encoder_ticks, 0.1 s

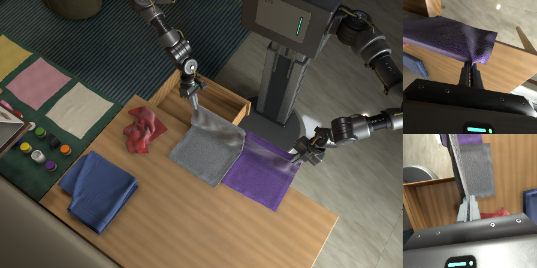R joints 98 39 -123 119 -39 -17 -111, 494 -180 1034, 25 33 -91, 96 0 27, 3. L joints 88 60 -108 115 -48 -8 -42, 495 303 1031, 25 -33 -91, 8 94 -33, 4. Torso joints 893. Base. Camera 1197 355 2482, -37 -27 -89, -54 84 -3
3165,2489,647,3405,1605,1857,787,3,3055,2730,818,3357,1507,1954,1570,4,893,0,0,2048

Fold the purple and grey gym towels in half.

3143,2493,650,3396,1599,1889,789,0,3052,2724,794,3344,1504,1984,1574,3,894,0,0,2048
